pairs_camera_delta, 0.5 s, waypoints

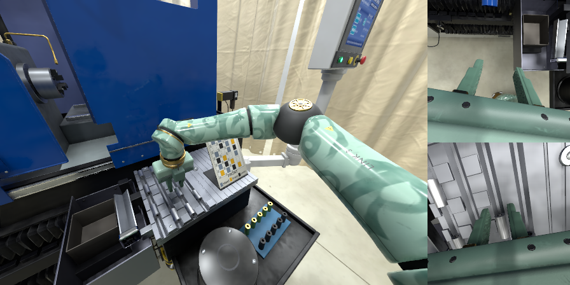R -130 148 490, -11 79 61, 82 -28 50, 28. L -413 136 96, -20 54 82, 92 -18 34, 50. Base. Head -23 29. Camera 543, 0 -88 -48

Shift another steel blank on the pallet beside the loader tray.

R: position x=+0 y=+1 z=+0 rotation rx=+0.3 ry=-0.1 rz=+0.3 grip=-28 | L: position x=+0 y=+0 z=+1 rotation rx=-0.1 ry=+0.1 rz=-0.1 | base forward=+0 left=+0 turn_left=+0.0
